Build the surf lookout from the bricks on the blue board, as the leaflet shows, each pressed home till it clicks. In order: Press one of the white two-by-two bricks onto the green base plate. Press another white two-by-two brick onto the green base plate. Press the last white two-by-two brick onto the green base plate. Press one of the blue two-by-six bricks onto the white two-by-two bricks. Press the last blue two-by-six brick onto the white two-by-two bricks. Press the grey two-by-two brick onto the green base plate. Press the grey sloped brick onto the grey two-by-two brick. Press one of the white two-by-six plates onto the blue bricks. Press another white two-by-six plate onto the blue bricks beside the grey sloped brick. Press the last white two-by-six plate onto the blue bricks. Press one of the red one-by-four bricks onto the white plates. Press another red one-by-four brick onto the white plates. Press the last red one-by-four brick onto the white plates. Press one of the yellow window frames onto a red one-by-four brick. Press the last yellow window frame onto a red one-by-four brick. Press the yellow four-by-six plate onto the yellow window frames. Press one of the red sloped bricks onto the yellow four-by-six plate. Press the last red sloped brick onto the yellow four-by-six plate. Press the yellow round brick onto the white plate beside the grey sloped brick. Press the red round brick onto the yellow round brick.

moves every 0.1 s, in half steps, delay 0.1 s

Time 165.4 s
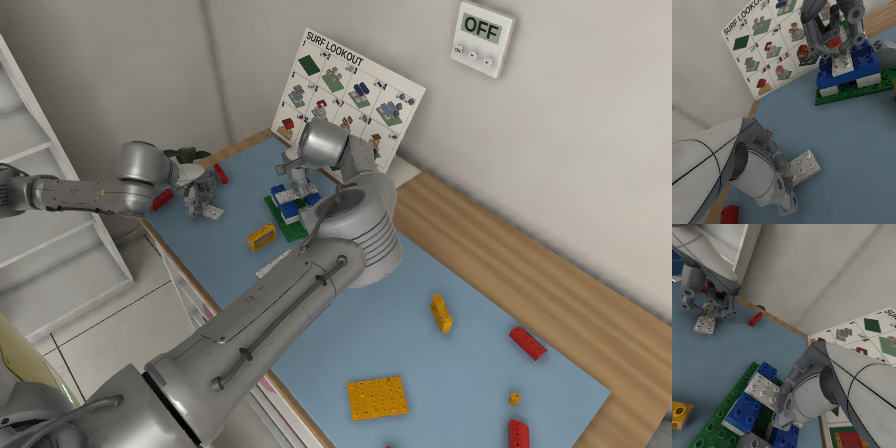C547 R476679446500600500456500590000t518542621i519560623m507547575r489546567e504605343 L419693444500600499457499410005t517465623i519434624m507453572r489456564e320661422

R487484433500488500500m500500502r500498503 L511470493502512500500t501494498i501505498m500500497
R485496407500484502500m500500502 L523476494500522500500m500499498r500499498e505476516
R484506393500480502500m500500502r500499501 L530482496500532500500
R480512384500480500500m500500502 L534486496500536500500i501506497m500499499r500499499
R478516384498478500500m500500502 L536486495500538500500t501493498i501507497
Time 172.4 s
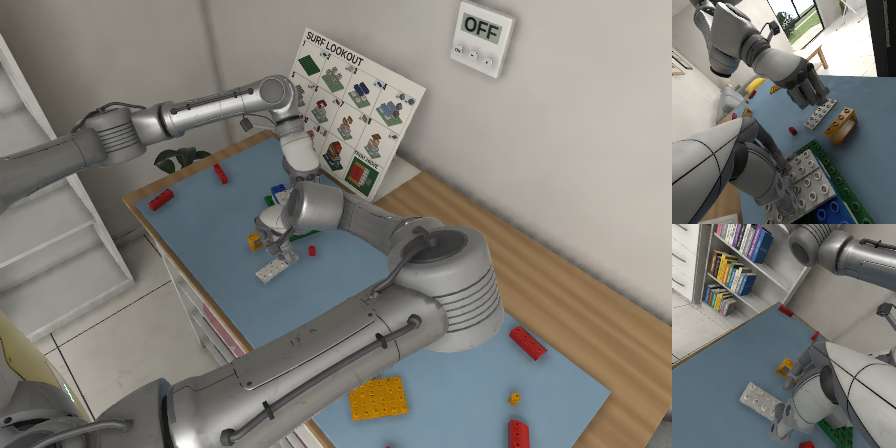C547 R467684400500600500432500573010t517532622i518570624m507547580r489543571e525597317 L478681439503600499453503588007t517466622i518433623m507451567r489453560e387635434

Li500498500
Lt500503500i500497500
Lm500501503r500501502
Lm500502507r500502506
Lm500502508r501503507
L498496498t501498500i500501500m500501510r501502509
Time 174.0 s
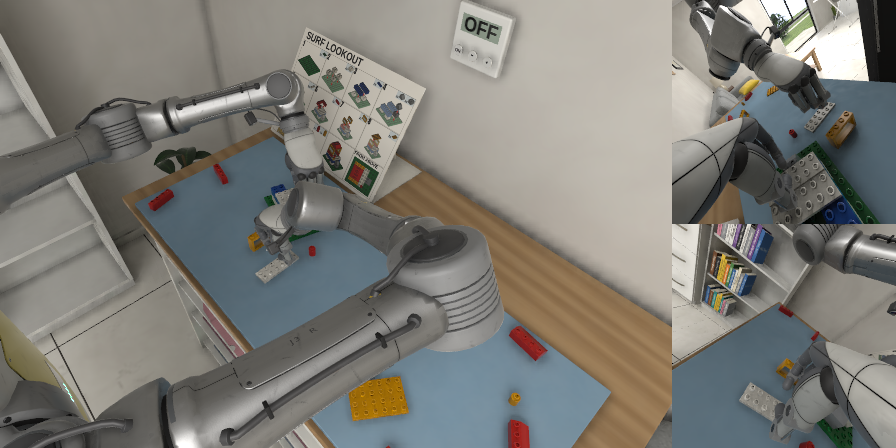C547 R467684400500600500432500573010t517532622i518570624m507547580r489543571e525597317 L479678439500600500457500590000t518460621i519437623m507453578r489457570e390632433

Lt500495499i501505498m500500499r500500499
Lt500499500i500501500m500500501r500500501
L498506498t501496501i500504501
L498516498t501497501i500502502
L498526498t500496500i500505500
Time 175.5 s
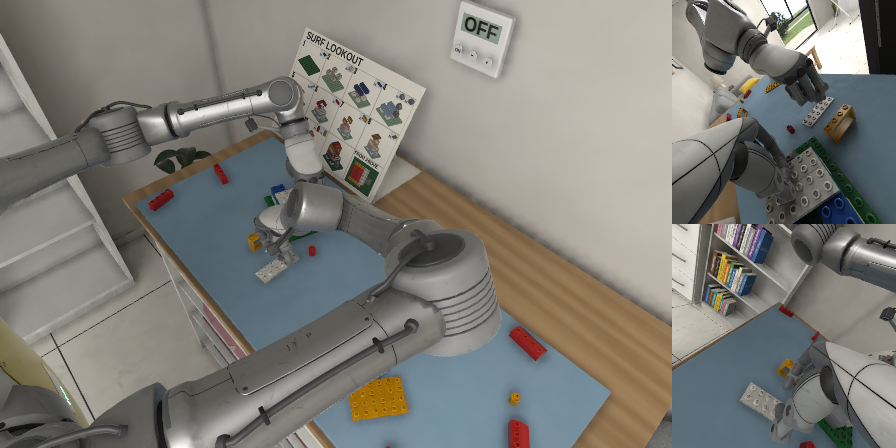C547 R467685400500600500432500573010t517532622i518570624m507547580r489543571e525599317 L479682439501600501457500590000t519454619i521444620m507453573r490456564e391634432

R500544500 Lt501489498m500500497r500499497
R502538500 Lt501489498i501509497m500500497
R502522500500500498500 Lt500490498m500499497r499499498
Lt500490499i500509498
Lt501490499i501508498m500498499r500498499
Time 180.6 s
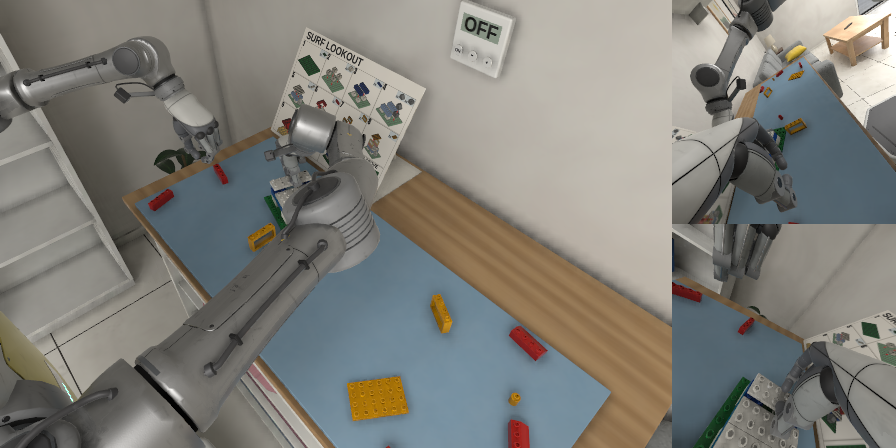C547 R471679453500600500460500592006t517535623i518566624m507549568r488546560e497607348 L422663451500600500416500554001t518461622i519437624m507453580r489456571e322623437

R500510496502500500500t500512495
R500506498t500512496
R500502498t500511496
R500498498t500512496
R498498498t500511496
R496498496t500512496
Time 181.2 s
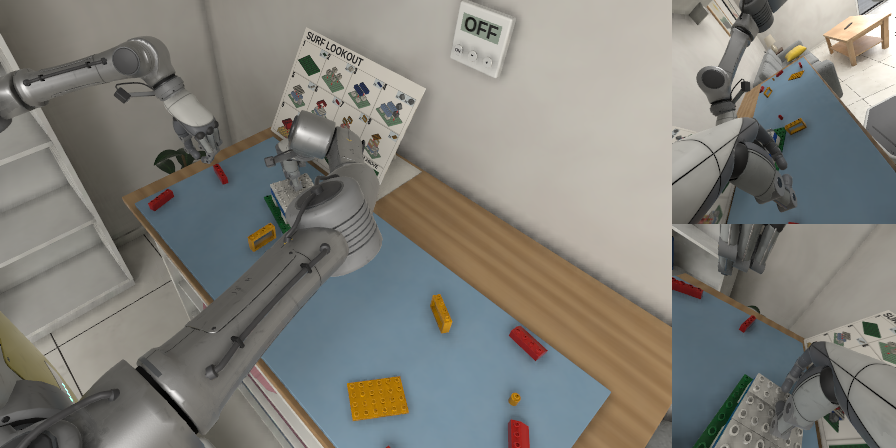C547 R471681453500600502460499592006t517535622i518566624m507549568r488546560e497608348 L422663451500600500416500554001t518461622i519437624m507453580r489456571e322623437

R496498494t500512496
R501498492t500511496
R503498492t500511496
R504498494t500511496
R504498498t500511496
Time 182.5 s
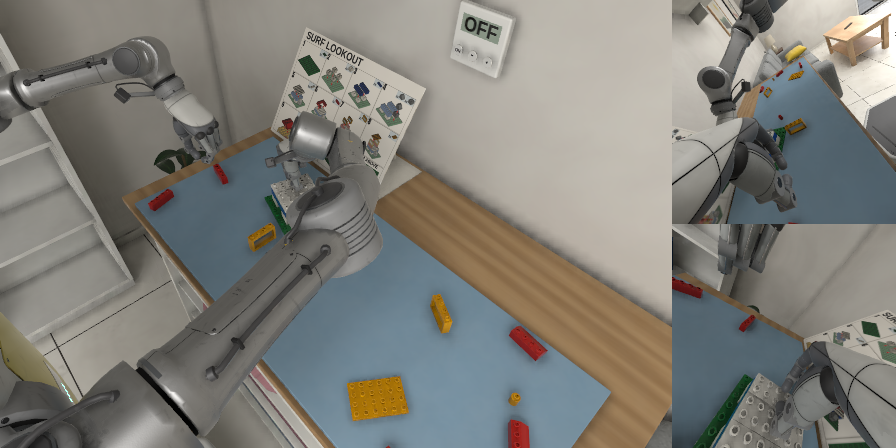C547 R472681453500600502460498592006t517535622i518566624m507549568r488546560e497609348 L422663451500600500416500554001t518461622i519437624m507453580r489456571e322623437

R498498496t500517493i503483492
R500494496t500509497i501491496
Rt500500499i500500499
Rt500499500i500501500
hold
R498496496t500498500i500502500
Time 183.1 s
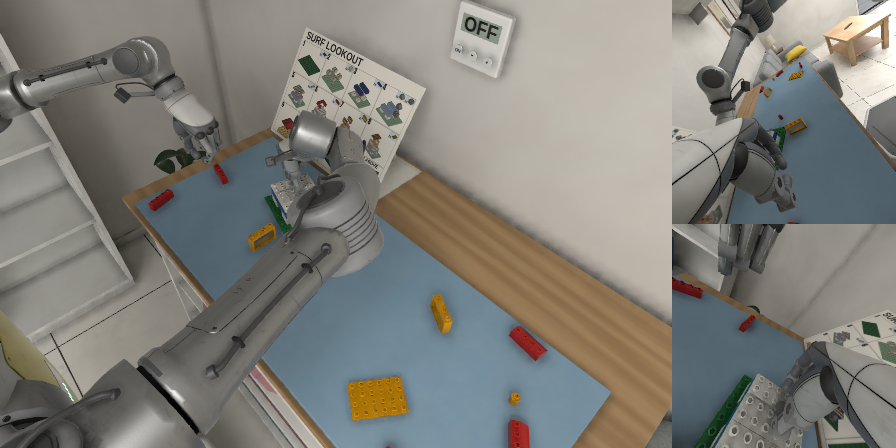C547 R472680453500600502460499592007t517535622i518566624m507549568r488546560e497608348 L422663451500600500416500554001t518461622i519437624m507453580r489456571e322623437

Ri500502500m500500501r500500501
Rt500497500i500503500m500499504r500499504
Rm500499506r501497507
R500492496t500503500i500497500m499498511r501497510
R500484496t500505499i500495498m499499508r501499507
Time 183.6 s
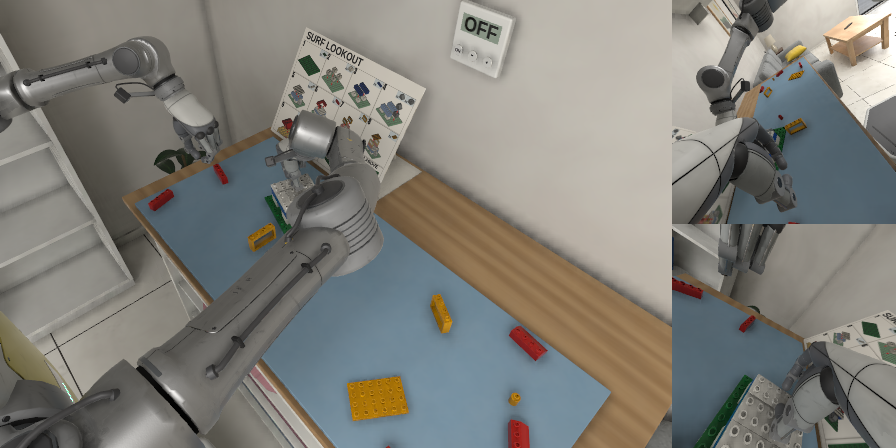C547 R472680453500600502460499592010t517532622i518569624m507547575r489543567e497608348 L422663451500600500416500554001t518461622i519437624m507453580r489456571e322623437

R500482498500498500500t500501500i500499500m500500505r500500504
R502488500498494500500t500501500i500499500
R502496500496494502500t500504499i501495499m500501500r500500499
Rt500501500i500499500m500500501r500500501
R500498496500500500500t500503499i500497499r499500500
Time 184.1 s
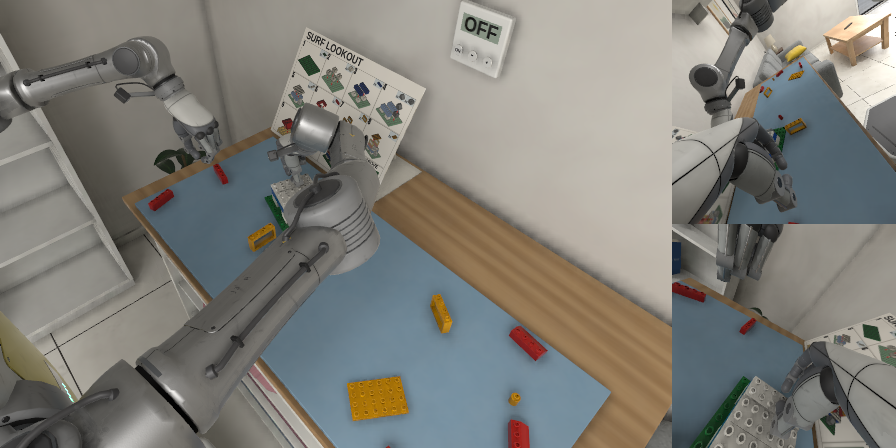C547 R472678454500600500457500590002t518537621i519564623m507547579r489544571e496609349 L422663451500600500416500554001t518461622i519437624m507453580r489456571e322623437

R500496496t500499501i500502501r500500501
Rt500502501i500497501
Rt500500501i500499500
Rt500507498i501492497m500500498r500500498
Rt500501500i500499500m499500500r500500499
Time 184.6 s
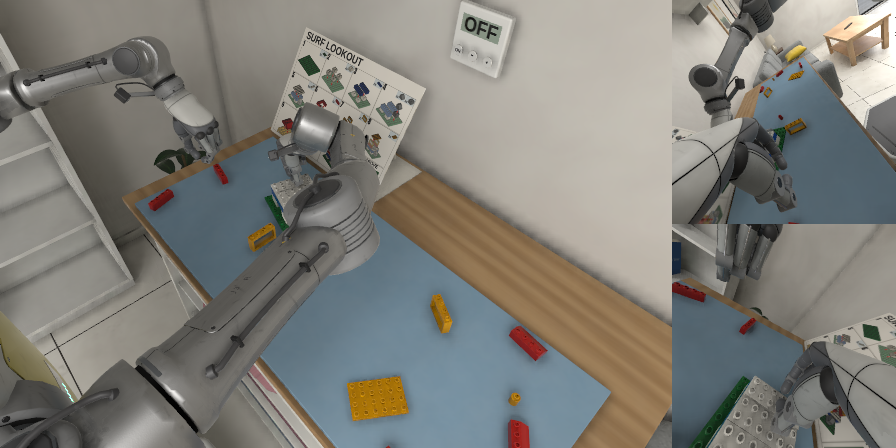C547 R472678454500600500457500590000t518539622i519562623m507547580r489544571e496608349 L422663451500600500416500554001t518461622i519437624m507453580r489456571e322623437

R500502496t500504499i500496499m500500499
R500510496t500499501i500501502m500500501r500500501
R498520496t500503501i500497501
R498528496t500503501i500496501
R498530496t501504500
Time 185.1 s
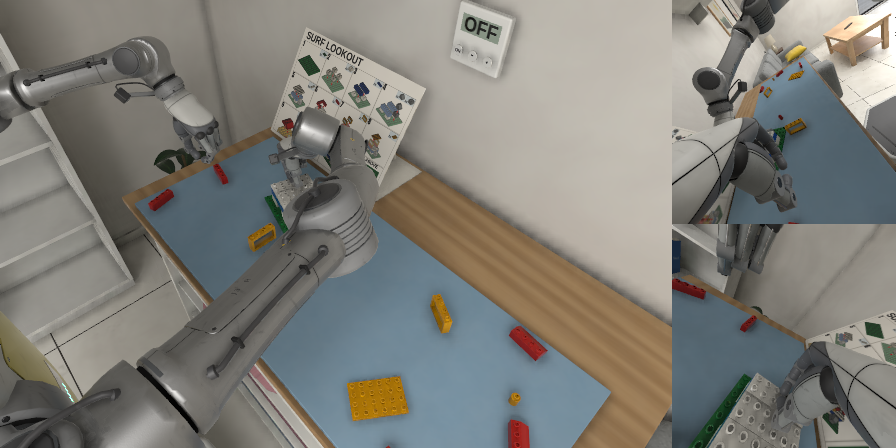C547 R472681454500600500457500590000t518543622i520557623m507547580r489544571e496610349 L422662451500600500416500554001t518461622i519437624m507453580r489456571e322623437

R498540496t500504499i500497499
R498542496t501510496i502492495m500500497r500500497
Rt502516494i503487492
Rt501516495m500500496r500500497
Rt501516496m500500497r500500497
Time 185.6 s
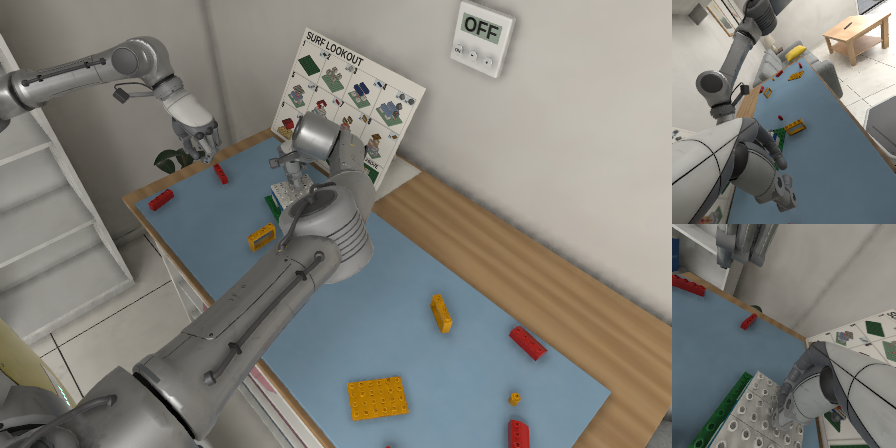C547 R472682454500600501458499591000t519544619i520554620m507547576r489544568e495613349 L422662451500600500416500554001t518461622i519437624m507453580r489456571e323623437

Rt501516496m500500497r500500497
Rt501516496m500500497r500500497 Lt500501501i500498502
Rt501516496m500500497r500501497 Lt498509507i498488509
Rt501516496m500500497r500501497 Lt495526513i497470513
Rt501516496m500500497r500501497 Lt493538510i498461508
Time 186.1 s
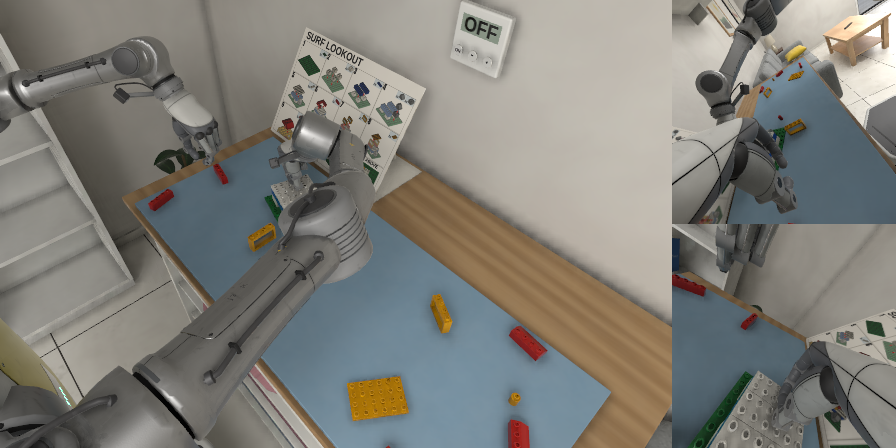C547 R472682454500600501457499590000t519544619i520554620m507547572r489545563e495613349 L422662451500600500416500554018t515471630i517422634m507453580r489456571e323623437

Rt501516496m500500497 Lt494538503i500467501
Rt501516496m500501498r500501498 Li500481497
Rt501516496m500501498 Li500493498
Rt501516496m500501499r500502499 Lt499504499
Rt501516496
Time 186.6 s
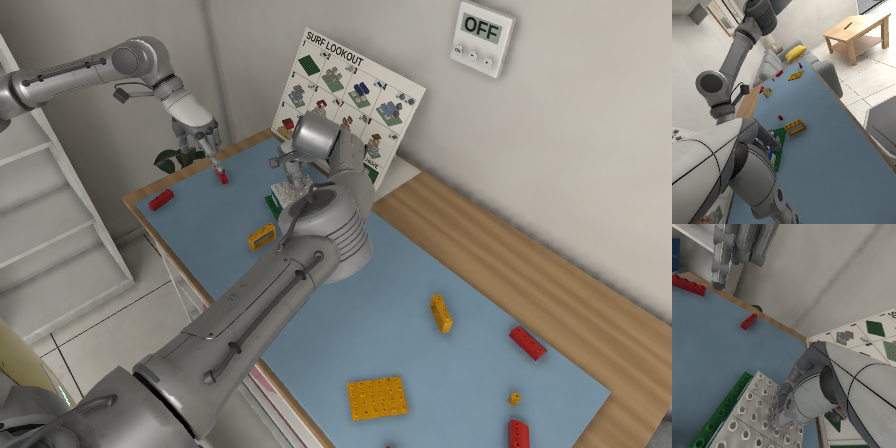C547 R472682454500600501457500590000t519544619i520554620m507548568r489546560e495613350 L422662451500600500416500554071t509509633i516392635m507453580r489456571e323623437

R498522496t501514497i502490495m500500501r500500501 L492504501t501496500i500501500
R498500496t500506500i500497499m500500502r500498505 L474508500t501491501i500504500
R498480496t499497502i499505502m499499508r500499506 L450518498t502489500i500506499
R498460494t499494503i499508503m499499506r500497508 L430528493500498500500t502490500i500504498
R506448478r500498507 L420532490t502490500i500503498
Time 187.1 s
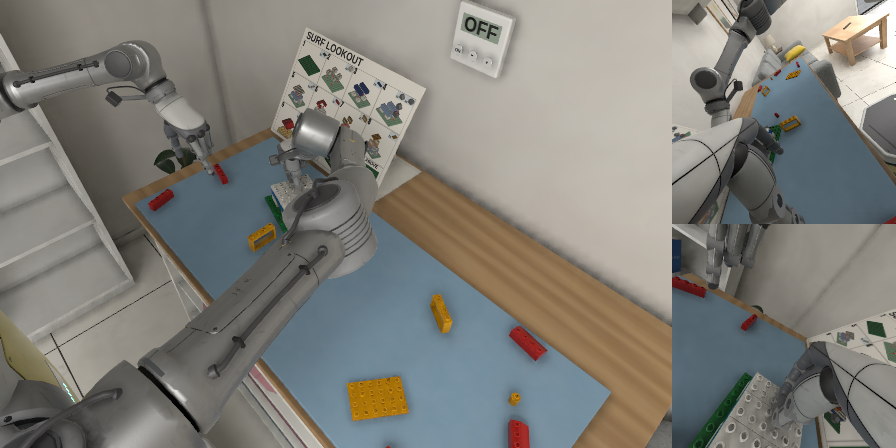C547 R472679454500600500457500590000t518542621i519560623m507547574r489545567e496609349 L413667452500600500415500553055t511498634i516401636m507453580r489456571e313621434

R513452455i499504501m500500502 L423536488t502490500i500505499
R529462432m500500502 L430544493t502489500i500508500
R538466413m500500502 L434552495t502489500i500510500
R543466399m500500502 L442548496t502489500i500510500
R542466393m500500502 L456536495t502491500i500510500e475492484
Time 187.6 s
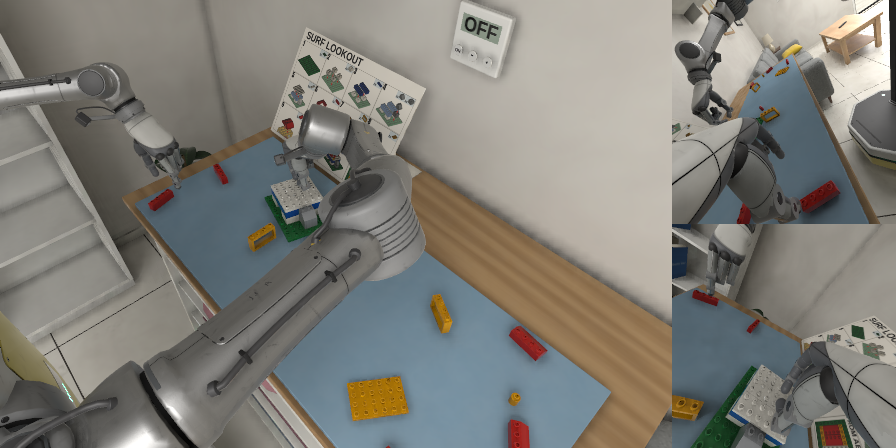C547 R479669437501600501457499590001t518539623i519564624m507547577r489543571e512594334 L395678450500600500415500553033t513482634i516412635m507453580r489456571e299618426

R542468391m500500502 L472520496t501493500i500511500
R544472391m500500503 L488508497t501494500i500511500
R544478393 L498502498t499501500i500503500
R541484399 Lt500492498i501510498m500500498r500500498
R534490414 Lt500501500i500502500m499500500r501500500
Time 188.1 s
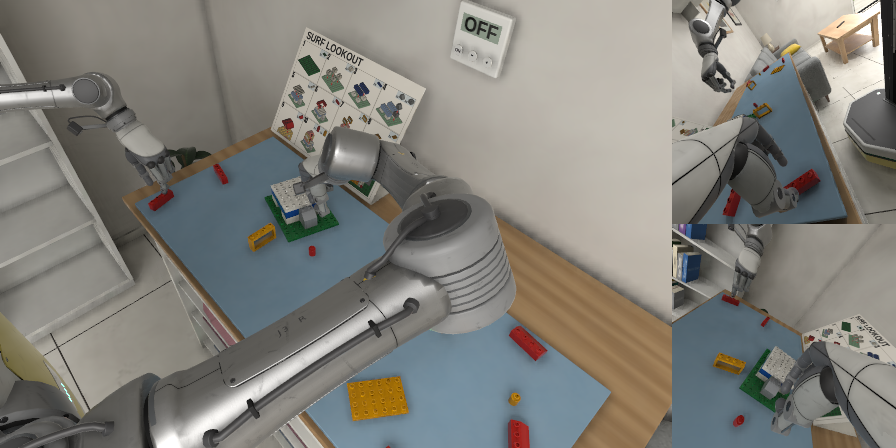C547 R490662410500600501457499590000t518538623i519564624m507546580r489543571e526583310 L392681450500600500415500553019t515474634i517425635m507453580r489456571e297617425

R525496436 Lt500498501m500500501
R515500459 Lt500496500i500504500m500500501r500501500
R507502480 Lt500501500i499500500r499500500
Lt500497500i500502500
Lt500502501i500497501r500500501
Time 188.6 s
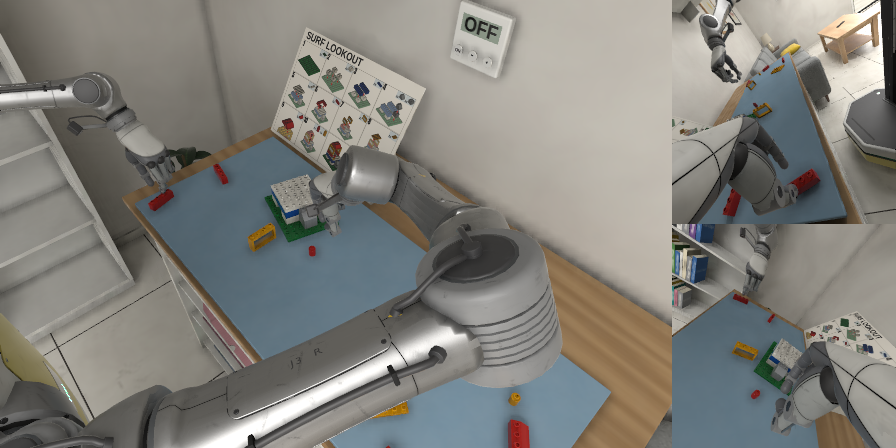C547 R494662401500600500457500590001t518538623i519564624m507546580r489543571e529582301 L392681450500600500415500553015t515472634i516428635m507453580r489457571e297617425

Li500498500
Rt500499501i500501502 Lt500501500
Rt498491506i498512508
Rt495474512i497529512
Rt493462510i498539508
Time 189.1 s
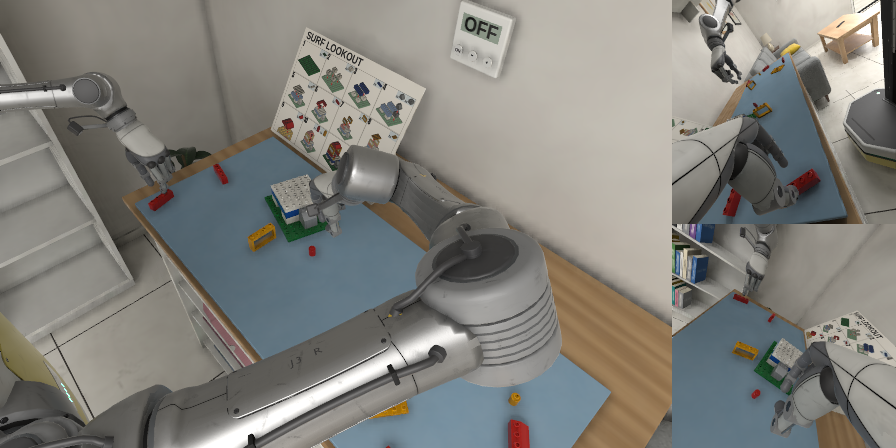C547 R494662401500600500457500590018t515528630i516578633m507547580r489543571e529582301 L392681450500600500415500553016t515472634i517427635m507453580r489457572e297617425

Rt494462503i500533501
Ri501519498
hold
hold
Rt500498500
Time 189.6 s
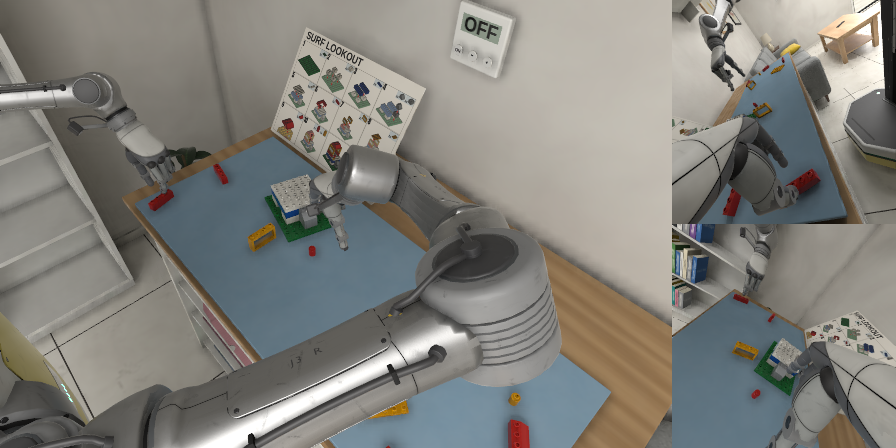C547 R494662401500600500457500590072t509491633i516611635m507547580r489543571e529582301 L392681450500600500415500553016t515472634i517427635m507453580r489457572e297617425

L500508498
L500526496
L500540496t501496500i500502500
L500540496t501495500i500505500
L500528496t501495500i500508500
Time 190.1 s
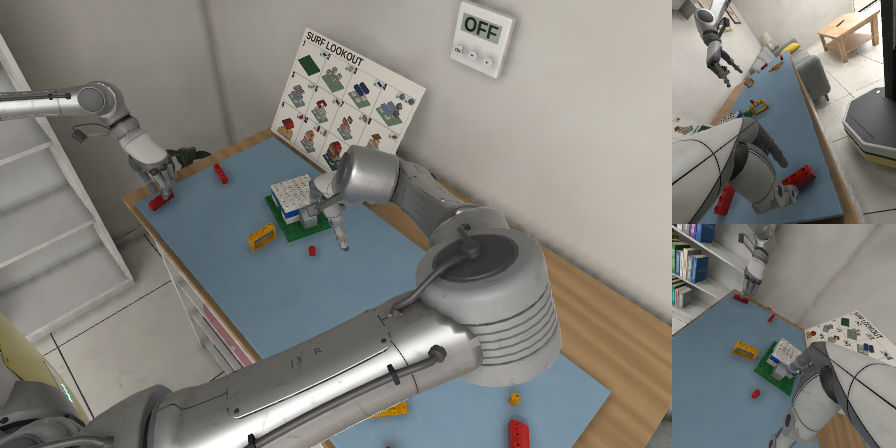C547 R494662401500600500457500590073t509490633i516611635m507547580r489543571e529582301 L392688450500600500415500553012t515469634i517428635m507453580r489457572e298621425

L500512496t501496500i500504500
Lt501496500i500504500
Lt500501500i500501500
Lt500493498i501508498m500500499r500500499
Lt502481494i503519493m500500497r500500497
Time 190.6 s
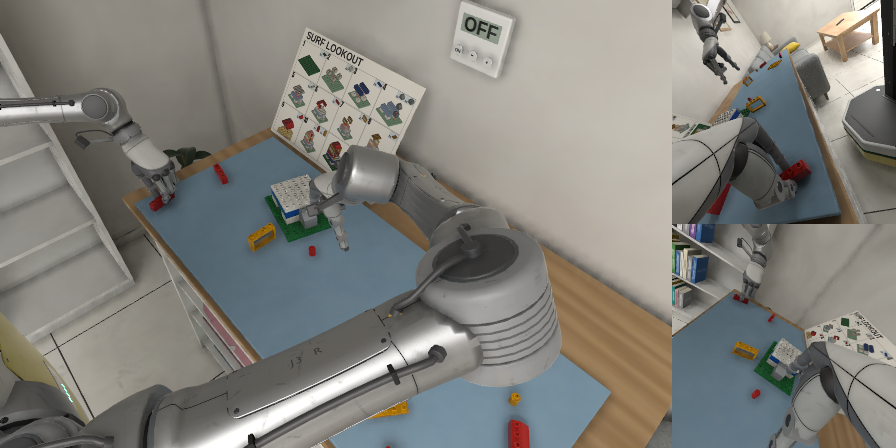C547 R494662401500600500457500590073t509490633i516611635m507547580r489543571e529582301 L392690450500600500415500553005t516465634i517435635m507453580r489457571e298622425

Lt503471488i505528487m500500496
Lt503472488r500500497
R503496488t501505501i500496501 L504492498t503472488i505527487m500500497r500500497
R508492471500498500500t501508501i500493501 L510478499500502500500t503473488m500500497r500500497
R516488445500496500500t502510500i500491500 L530468498500506500500t503473489m500500497r500500497
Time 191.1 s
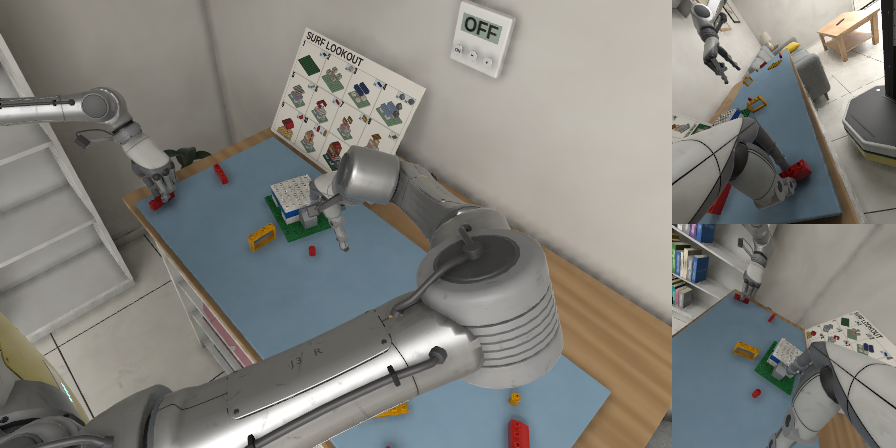C547 R494662399500600500457500590065t509495634i517604637m507547580r489543571e529582299 L393688450500600500416500554001t517462633i518437635m507453574r489457566e298622425

R522486419500496500500t502510500i500494499 L558464500500512500500t503473489m500500497r500499497
R527488404500496500500t501503500i500496498 L584466502500516500500t503473488m500500497r500499497
R530492396500494502500t501503500i500501499 L600464505500518500500t503473488m500500497r500499497
R530496394498494502500t500501500i499500500 L606462506500520500500t503473488m500500497
R530500394498494502500t500506500i500495500m500500499r500500499 L608462504502522500500t503473488m500499497r500499498
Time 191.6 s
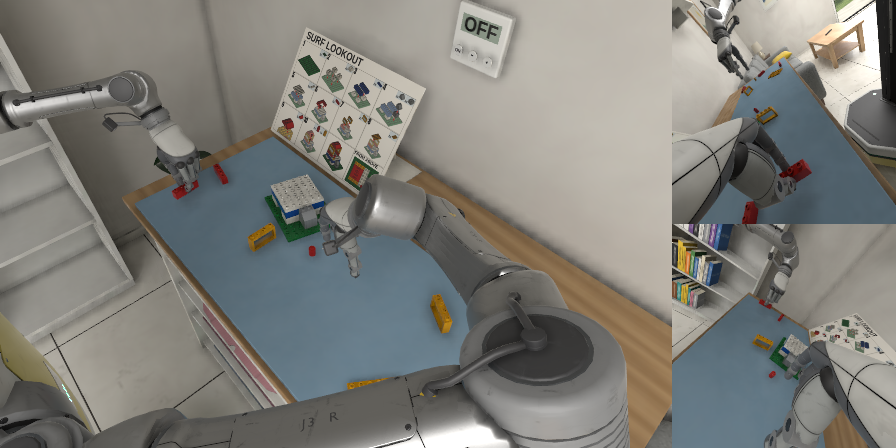C547 R501659375500600501453499588053t511504634i516599635m507547581r489543571e534581275 L414680452500600499424500565001t517462633i518437635m507453570r489456562e318629434

R530504392498494500500t500501500i500498500m500501500r500501500 L610466504502522498500t503473489i505528487
R530508392498494500500t500504500i500496500m500500499 L612472504502522498500t503474489r500498499
R528512394498494502500t500499500i500502500m500500501 L612478506502522500500t502473489
R528516394498494502500 L614484506502522500500t502473488e643492514
R528522396500494500500r500499500 L614490506502522500500t502473488
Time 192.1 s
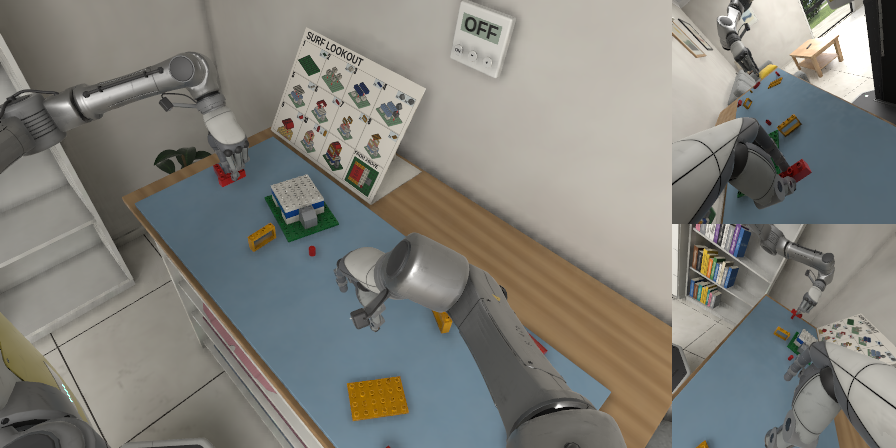C547 R508662348500600501448500586050t511506634i516597635m507547581r489544571e532584247 L443674453500600499439500579002t517462633i517437635m507452568r489453560e352631441

R528526396500494500500t500499500 L612494506502522500500t502473488
R527530398498494502500t500499500m500500499 L604498506502520498500t502473489
R527532400498494502500 L594500505502518498500t502473489
R525536402498494500500 L568504505502514498500t502473489
R525538402498494500500 L540510503502508500500t502473488
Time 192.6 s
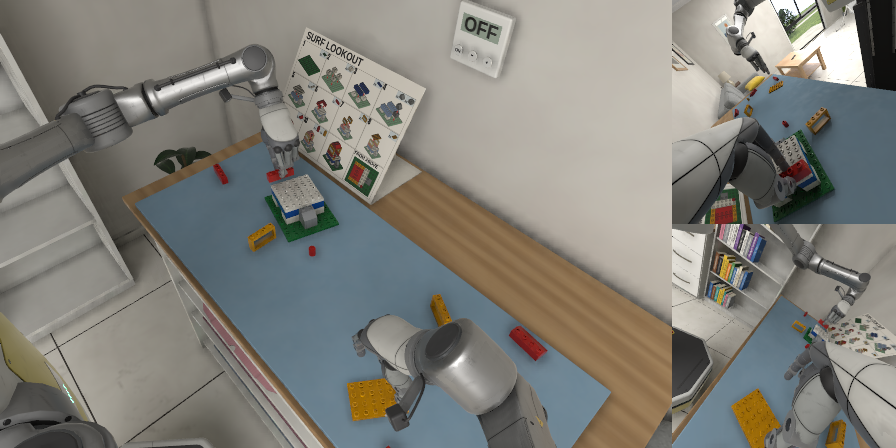C547 R516670322500600501444499583051t511505634i516597635m507547580r489543571e524586225 L469673455499600499454501589002t517462633i517437635m507452568r489453560e385627436

R523538405498494500500 L514512503t502473488
R520536413 Lt502473488
R517532429498496500500 L496502502502500498500t502473488
R511528453 Lt502473488
R506520474 Lt502473489
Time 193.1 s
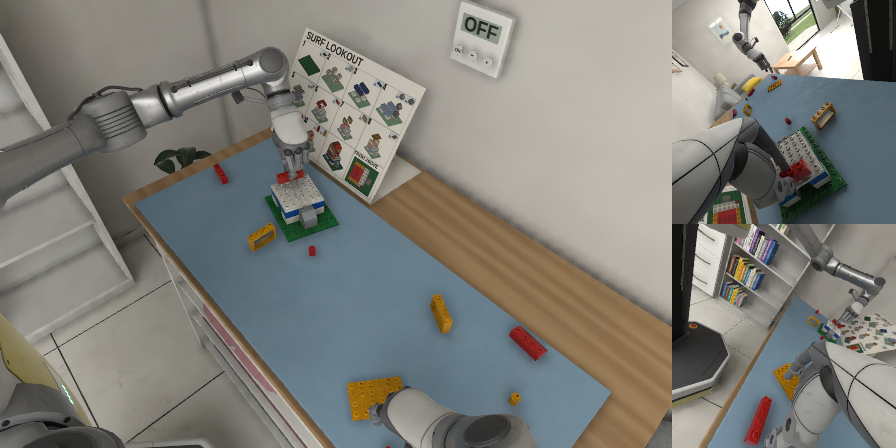C547 R521679302500600500441500580051t511505634i516597635m507547580r489543571e517586214 L471675455500600500455500589002t517462633i517437635m507452568r489453560e389627435

R501510490 Lt502473489
Lt502473489
Lt502473488
R498496500 Lt502473488
Lt502473488
Lt502473488
R496498504 L496498500t502473489
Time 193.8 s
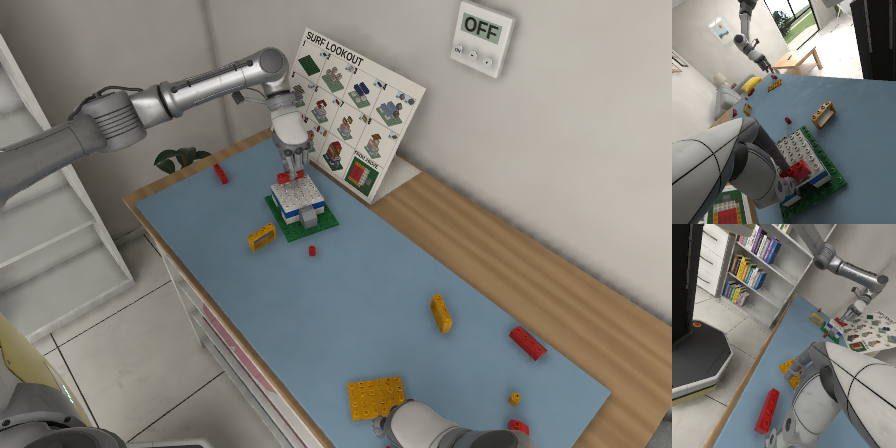C547 R522681301500600500441500581051t511505634i516597635m507547580r489543571e517586214 L471675455500600500455500589002t517462633i517437635m507452568r489453560e389627435

Lt502473489
Lt502473489
L496498500t502473488
Lt502473488
L496498500t502473488
L496500500496500498500t502473489
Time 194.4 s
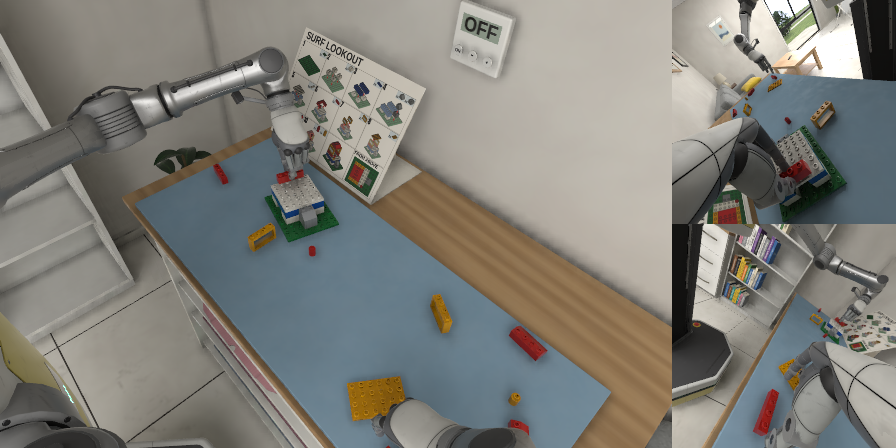C547 R522681301500600500441500581051t511505634i516597635m507547580r489543571e517586214 L471675455500600500455500589002t517462633i517437635m507452568r489453560e389627435

L494504500494500498500t502473489
L496506500t502473489
L496504500t502473489
Lt501473488
L496500500t501473488
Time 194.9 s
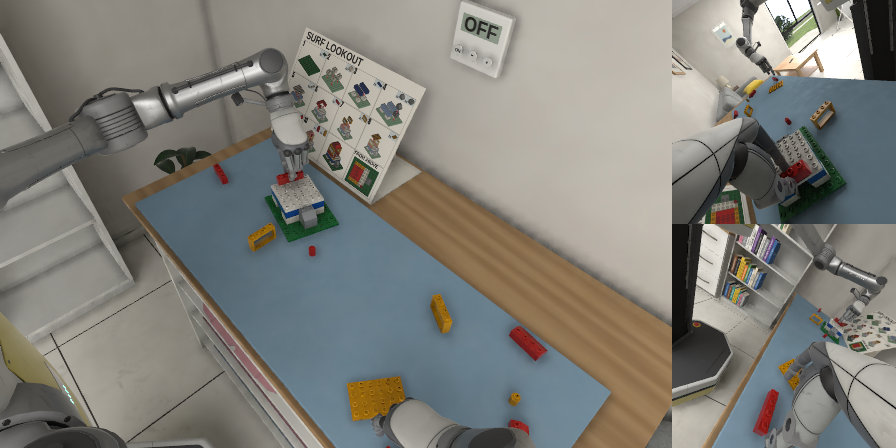C547 R522681301500600500441500581051t511505634i516597635m507547580r489543571e517586214 L471676455501600498455502589002t517462633i517437635m507452568r489453560e389628435

L496500500t501473488
L494500500t501473489
L494500498t501473489
L496500496t501473489
L500500496t501473489
L502500498t501473488
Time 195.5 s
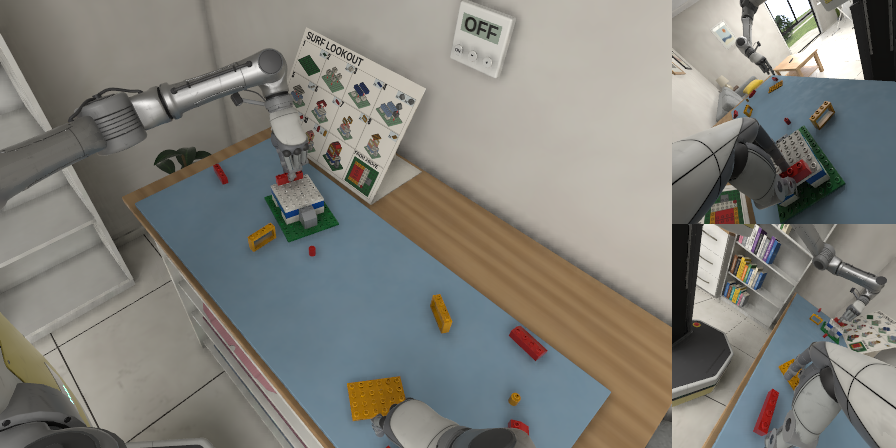C547 R522681301500600500441500581051t511505634i516597635m507547580r489543571e517586214 L470676455501600498455502589002t516462633i517437635m507452568r489453560e389628435

L500506500t501473488
L496510500t501473488
L494516500t501473489
L494520502t501473489
L496520502t501473489
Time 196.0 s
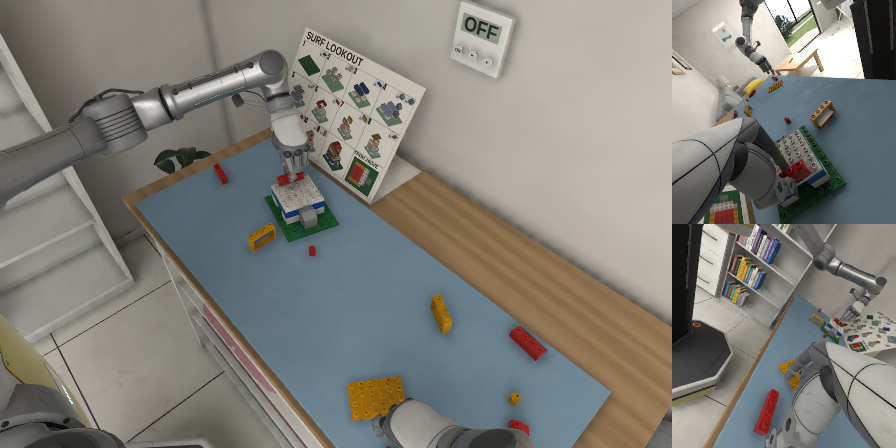C547 R521681301500600500441500581051t511505634i516597635m507547580r489543571e517586214 L471678455501600498455502589002t517462633i517437635m507452568r489453560e389629434

Lt501473489
Lt501473489
Lt501473489
R500500502 L496514500t501480492i504521491
R498516502 L496506500t500493498i501507498
R498534500500498498500t500501500i500498500 L496500500t500501500i499500500
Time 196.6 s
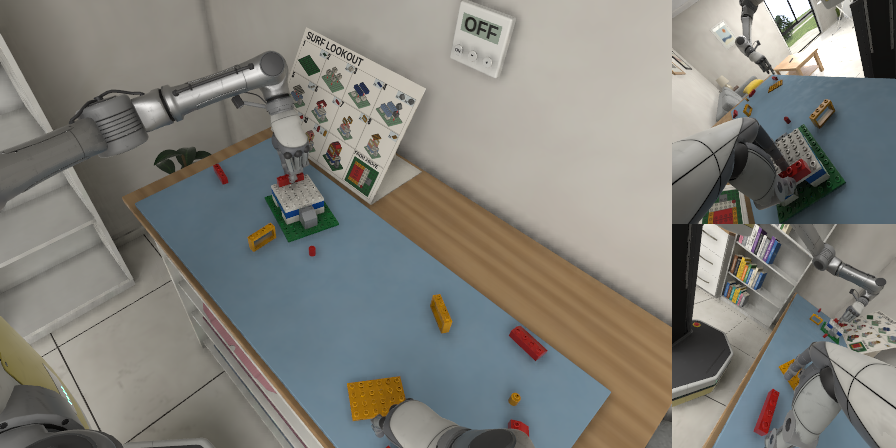C547 R522681301500600500441500581051t511505634i516597635m507547580r489543571e518587215 L471678455501600498455503589002t517462633i518437635m507452568r489453560e390629434

R498542500t501504500i500495500 L496500500i499500500
R496536498i500495500 Lt500501500i500500499
R496520498t501504500i500495500 Li500500499
Rt501504500i500495500 Lt500503500i500498500
Rt501504500 Lt500504500i500497500
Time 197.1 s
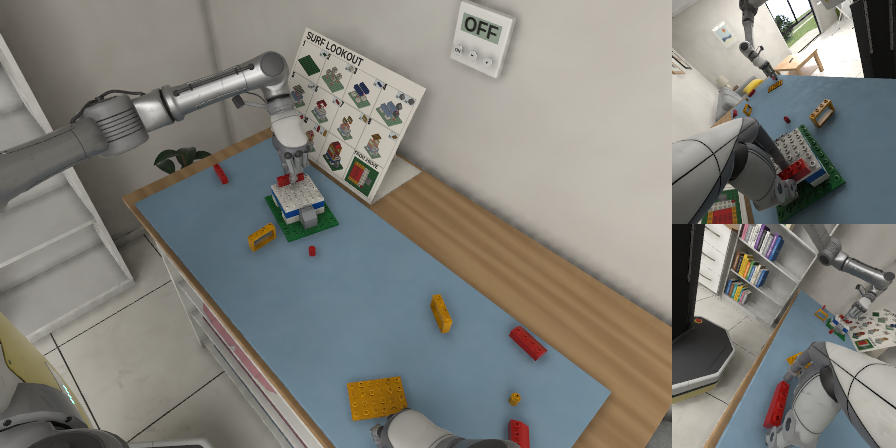C547 R522690301500600500440500580044t512509634i516591635m507547580r489543571e520589217 L471678455501600498455502589005t516464633i517434634m507452568r489453560e389629434

Rt501504500i500496500
Rt500499500i500499500 Lt499505500i499495500m500501505r500502504
Rt500510499i501488499m500500499r500500499 Lr500501506
Rt501522497i502477496m500500497r500500497 Li500497501m500501508r500501506
R498494500t502532494i503469493m500500496 L496494500t500501501i500499501m500500505r500501506
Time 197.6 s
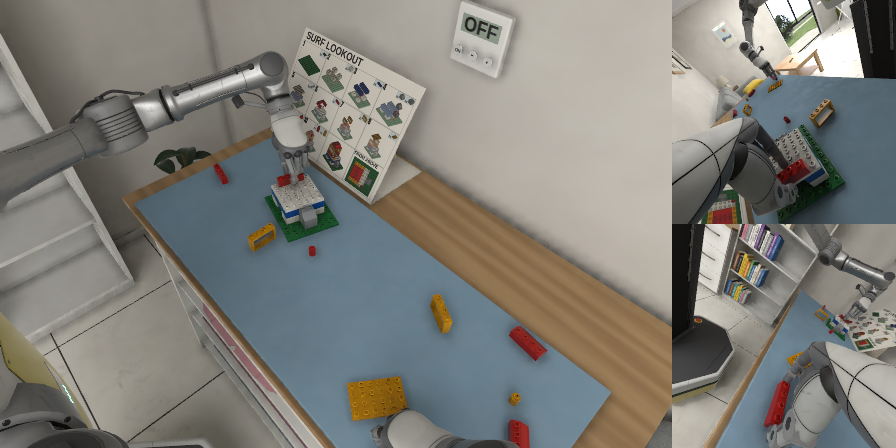C547 R522690301500600500440500580039t512512634i517587635m507547579r489543571e520589217 L471678455501600498455502589014t515471633i516428635m507453572r489455565e389629434

R496478502t502531495r500500497 L494478500500496500500t500501501m500499504r500502505
R495464508t502533494i503468493m500500497r500500497 L488462503500492500500m500500502
R490460529502502500500t502533494m500500497r500500497 L477460506500482500500m499501503
R482464557t502533494i503469493m500500497r500500497 L467468512500470500500m499500502r500500501e438496520
R476468584500504500500t502533494m500500497r500501497 L461480515500462500500m500500502e426502521
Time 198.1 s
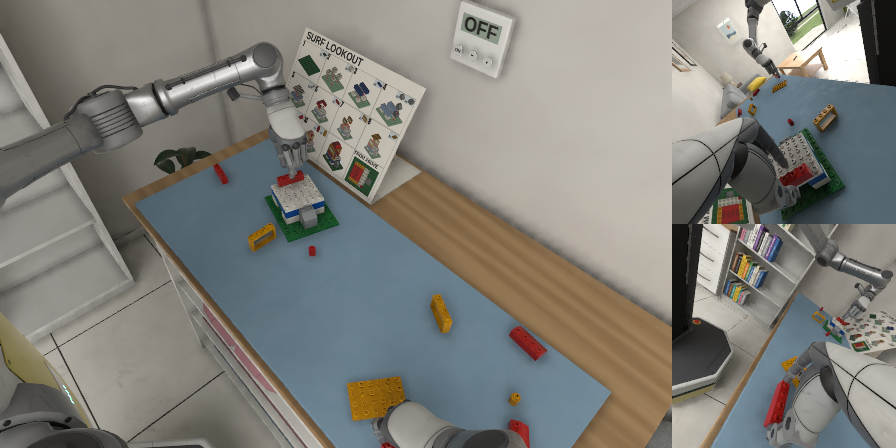C547 R521683305500600501441500581038t512512634i517586635m507547574r489543566e520588218 L468671456500600498447502584016t515472634i516427636m507454578r489457571e381627438

R473468602498504500500t502533493m500500497r500501497 L457490517498460500500e423508516
R470470608500506500500t502533493m500500497r500501497e544504583 L457500515498460500500
R470470608t502533494m500501497r500501498 L457504515500460500500
R470468608502504500500t502533494r500501498 L457506515500460500500
R470470608500506500500t502533494m500501498r500501499 L457508515500460498500
